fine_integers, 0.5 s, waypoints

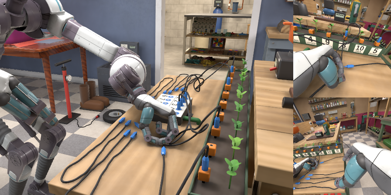R 704 -508 194, 17 62 -76, 97 -25 1, 50, tips 22 10 153, 21 107 155, 9 54 92. L 879 -239 1, 23 -62 -75, -94 -33 -2, 0, tips 24 -49 133, 29 -63 135, 9 -55 79. Base. Camera 1084 -857 409, -35 86 -37, 93 37 0
70423,-50760,19401,-20649,-16060,-7674,5014,2165,976,15316,2131,10662,15450,883,5398,9242,87930,-23894,116,21312,-15240,8222,0,2391,-4913,13319,2924,-6275,13489,912,-5550,7913,0,0,0

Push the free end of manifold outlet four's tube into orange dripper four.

70414,-50755,19372,-20650,-16059,-7671,5009,2149,980,15319,2135,10660,15454,883,5395,9250,87799,-23647,1558,21307,-15240,8228,1524,2390,-3330,13478,2624,-8265,13533,814,-5373,9250,-6,3,-3
